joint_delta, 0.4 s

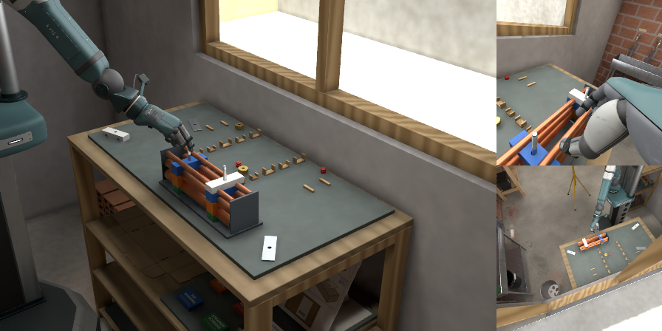R joints -43 25 117 -12 39, 466 428 180, -4 48 -88, 97 23 8, 27, tips 15 18 124, 15 75 125, 6 43 74. Torso joints 611. Base. Camera 1658 -254 853, -71 53 -47, 60 80 -1

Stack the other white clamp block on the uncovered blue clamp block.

R413448593485393499t500499500i500500500m500500499 B500500500
